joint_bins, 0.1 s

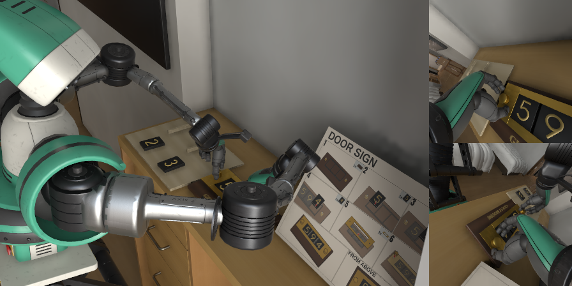R joints 91 41 -98 80 125 -69 -84, 502 -118 864, 1 1 -100, -37 93 0, 37, tips 15 21 124, 23 74 125, 6 73 125, -10 40 66, -21 39 60. L joints 98 25 -107 101 59 -99 131, 502 96 863, 0 2 -100, -60 -80 -1, 38, tips 15 -20 124, 24 -73 125, 6 -73 125, -10 -40 66, -21 -39 59. Torso joints 242. Base. Camera -96 -971 1701, 41 75 -52, 86 -51 -4

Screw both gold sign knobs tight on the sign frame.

128 127 129 126 128 125 124 100 128 128 128 128 128 128 128 128 128 128 128 128 128 128 128 127 127 129 126 129 126 132 102 128 128 128 128 128 128 128 128 128 128 128 128 128 128 128 128 128 128 128
